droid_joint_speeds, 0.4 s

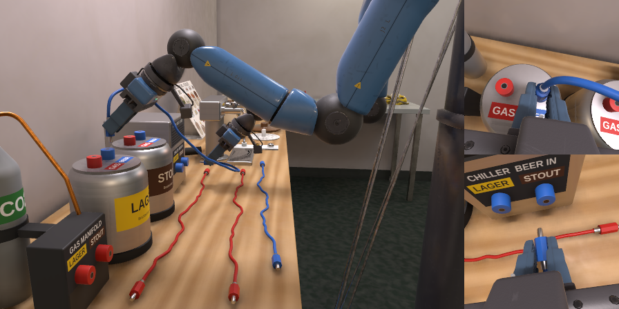R joints 3 -8 103 2 -53 -3, 535 -231 88, 67 0 -74, 0 -100 0, 17. L joints -5 17 104 -4 -75 5, 670 176 267, 72 0 -70, 0 -100 0, 17. Torso joints 766. Base. Camera 331 954 410, 11 -96 -25, -99 -11 0

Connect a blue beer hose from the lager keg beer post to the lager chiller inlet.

[-0.07, 0.02, -0.03, -0.06, 0.01, 0.09, 1.00, 0.00, 0.01, -0.02, 0.00, 0.01, 0.00, 1.00, 0.000, 0.000, 0.000, 0.000]
